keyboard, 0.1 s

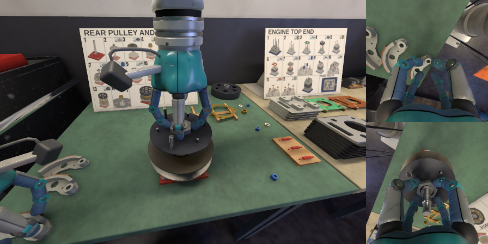R -5 148 185, 0 100 -1, 3 1 100, 43, tips 0 -28 124, 24 0 124, 0 29 123, -26 0 124. L -236 225 46, 1 100 -2, 98 -1 -21, 26, tips 0 19 123, 20 0 123, 0 -20 123, -19 0 123. Base. Head -9 38. Camera 270, 0 62 79, 100 0 0

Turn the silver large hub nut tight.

R> e3 x31 thumb 0 17 -8 index -23 0 -12 middle 0 -25 -12 ring 24 0 -12
